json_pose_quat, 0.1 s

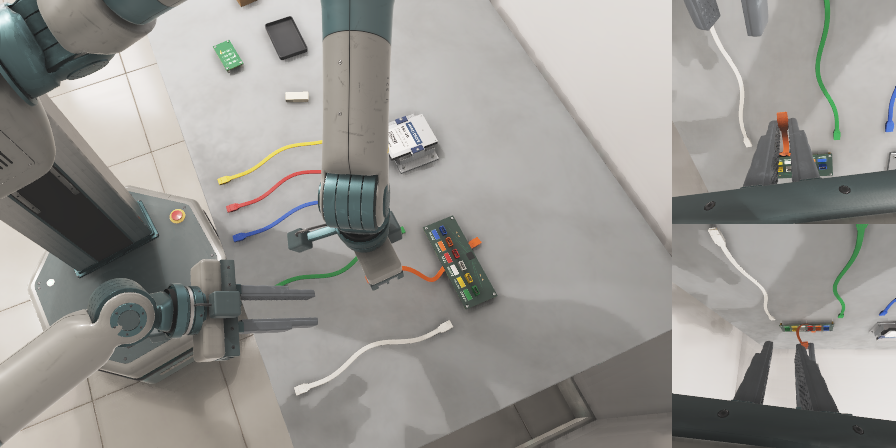R 539 344 952, 31 78 -54, -91 41 8, 30. L 541 474 918, 12 13 -98, -98 16 -10, 13. Camera 726 291 1717, -34 20 -92, 52 85 -1
{"right": {"position": [0.539, 0.344, 0.952], "rotation": [0.384, -0.460, 0.747, 0.288], "gripper": 0.030}, "left": {"position": [0.541, 0.474, 0.918], "rotation": [0.086, -0.647, 0.757, 0.010], "gripper": 0.013}}

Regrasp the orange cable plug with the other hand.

{"right": {"position": [0.531, 0.385, 0.946], "rotation": [0.433, -0.507, 0.675, 0.317]}, "left": {"position": [0.537, 0.493, 0.934], "rotation": [0.096, -0.639, 0.763, 0.013], "gripper": 0.000}}
